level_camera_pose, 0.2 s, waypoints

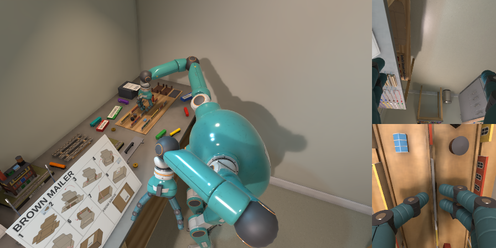R -217 819 1155, -8 100 3, -92 -8 38, 13, tips 0 -16 146, 12 15 147, -12 15 147. L -47 659 333, -9 88 -47, 98 -1 -20, 126, tips 0 75 145, 12 -74 147, -12 -74 147. Base. Camera 866, 4 63 78, 100 -6 0
R446705539492600503408492538013t500500500i500500500m500500500 L488665333491588453598499480126t500500500i500500500m500500500 B500500500

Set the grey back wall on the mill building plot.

R445708538492600503408492538014
